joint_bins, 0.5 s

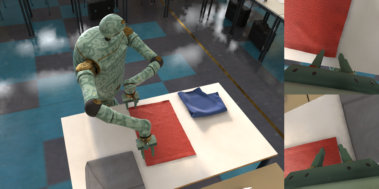R joints 109 52 -125 86 -119 66 -110, 585 -408 858, 26 -17 -95, -74 -67 -8, 46. L joints 83 -9 -97 99 108 -113 96, 316 -104 847, 5 5 -100, -75 -65 -7, 46. Torso joints 284. Base. Camera 862 -1176 2150, -29 65 -70, 90 44 4

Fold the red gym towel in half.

124 127 129 125 128 124 129 106 126 127 126 126 125 129 127 107 128 128 128 128
